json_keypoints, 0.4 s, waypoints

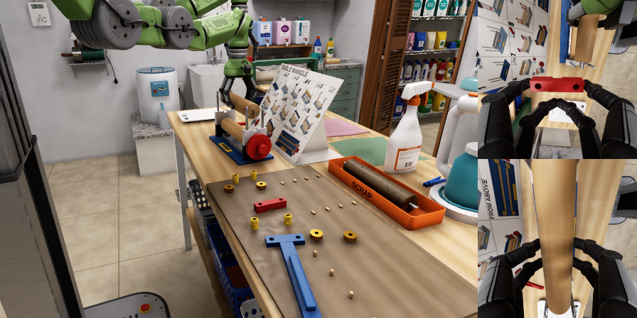R 557 136 171, -1 -1 -100, -100 -2 1, 42, tips 18 -29 146, 18 29 146, -18 29 146, -18 -29 146. L 627 290 302, 0 0 -100, -100 -3 0, 74, tips 18 44 146, 18 -46 147, -18 -5 147, -18 5 147. Base. Camera 147 -877 443, 34 85 -40, 93 -38 -1
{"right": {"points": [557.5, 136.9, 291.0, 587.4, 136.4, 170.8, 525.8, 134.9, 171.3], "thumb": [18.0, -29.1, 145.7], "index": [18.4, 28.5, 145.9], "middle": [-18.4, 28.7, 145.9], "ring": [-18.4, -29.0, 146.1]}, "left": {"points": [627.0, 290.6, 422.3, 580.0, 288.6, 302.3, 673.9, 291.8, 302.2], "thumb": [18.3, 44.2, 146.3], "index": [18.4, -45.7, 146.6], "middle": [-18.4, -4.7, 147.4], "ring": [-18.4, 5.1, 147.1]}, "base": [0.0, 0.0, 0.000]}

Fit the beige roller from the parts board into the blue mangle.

{"right": {"points": [557.2, 139.1, 274.7, 580.9, 139.4, 154.7, 534.1, 138.2, 154.6], "thumb": [18.1, 8.6, 127.8], "index": [18.4, -23.1, 114.5], "middle": [-18.4, -23.1, 115.3], "ring": [-18.4, 22.7, 115.2]}, "left": {"points": [626.5, 290.5, 422.6, 586.9, 288.7, 302.7, 666.0, 291.4, 302.6], "thumb": [18.3, 23.7, 143.4], "index": [18.4, -16.0, 141.9], "middle": [-18.4, 23.6, 130.8], "ring": [-18.4, -23.1, 130.7]}, "base": [-0.1, 0.0, 0.000]}
